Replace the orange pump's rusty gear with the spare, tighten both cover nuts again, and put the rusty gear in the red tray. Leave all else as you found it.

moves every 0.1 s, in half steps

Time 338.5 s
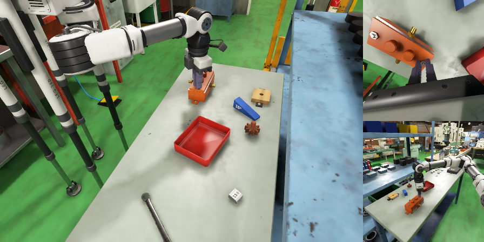C543 R515620426500600500532500405012e438560379

R500500502500612498500
R500500502500610498500
R500500502498610500500
R500500500500612500500e500474510
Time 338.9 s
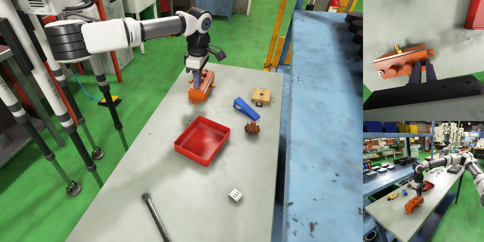C543 R515620426500600500452500412012e437553380

R500500500500612500500e500496502
R500500500500612500500e501508498
R500500500500612500500
R500500500498610499500e502506500
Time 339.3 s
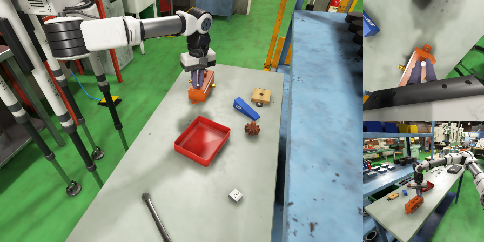C543 R515620426500600500403500475012e437552381

R500500500498604500500e501510498
R500500500500592500510
R500500500500556500500
R500500500500520500500
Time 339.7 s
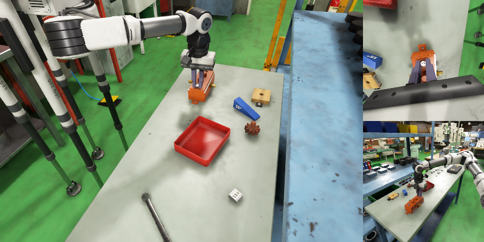C543 R515620426500600500404500528013e437552381

hold
hold
R500500500500500500500
R500500500500494500500
R500500500500462500500
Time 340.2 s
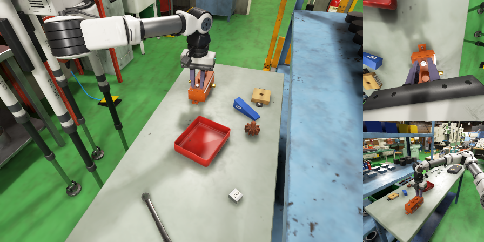C543 R515620426500600500404500527022e437552381

R500500500500424500500
R500500500500402500500
R500500500500392500500
R500500500500388502500e504534491
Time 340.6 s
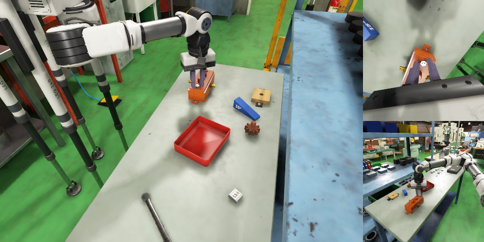C543 R515620426500600500407500462022e437556380

R500500500500388502500
R502502500500390500500
R500500500500390500500
R500500500500388500500
